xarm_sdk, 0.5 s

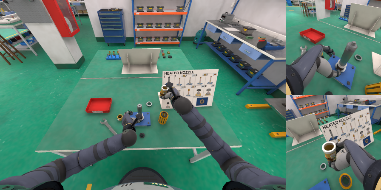R 558 -132 211, 48 51 -71, 73 -68 0, 30, tips 15 24 124, 23 70 125, 6 69 125, -10 43 56, -22 41 51. L 466 50 94, 53 -44 -73, -65 -76 -1, 63, tips 15 -8 124, 23 -86 125, 6 -86 125, -10 -40 66, -21 -39 59. Base. Head 0 48. Camera 129 0 685, 67 0 -74, 0 -100 0
right.set_servo_cartesian([557.6, -132.4, 210.5, 179.7, -44.7, 47.2])
right.set_gripper_position(268)
right.move_thumb(15.5, 23.9, 124.0)
right.move_index(23.3, 69.6, 125.4)
right.move_middle(6.0, 68.7, 125.4)
right.move_ring(-9.8, 42.6, 56.0)
right.move_little(-21.9, 41.3, 51.1)
left.set_servo_cartesian([466.0, 50.2, 93.9, -179.1, -43.4, -40.8])
left.set_gripper_position(561)
left.move_thumb(14.8, -7.8, 124.5)
left.move_index(23.5, -86.2, 125.3)
left.move_middle(6.2, -86.1, 125.1)
left.move_ring(-9.8, -40.0, 66.4)
left.move_little(-21.0, -39.0, 59.4)
base.move(0.0, 0.0, 0.0)
head.move(0.0, 48.0)

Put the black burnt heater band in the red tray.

right.set_servo_cartesian([557.3, -132.3, 211.4, 179.7, -44.8, 47.2])
right.set_gripper_position(135)
right.move_thumb(18.4, 50.7, 115.1)
right.move_index(21.6, 54.2, 121.2)
right.move_middle(5.6, 56.2, 120.4)
right.move_ring(-9.9, 42.8, 55.9)
right.move_little(-21.5, 41.4, 51.0)
left.set_servo_cartesian([466.6, 43.2, 84.1, -179.9, -45.1, -37.5])
left.move_thumb(14.9, -7.8, 124.4)
left.move_index(23.5, -86.4, 125.3)
left.move_middle(6.2, -86.2, 125.1)
left.move_ring(-9.9, -40.1, 66.5)
left.move_little(-20.7, -39.0, 59.3)
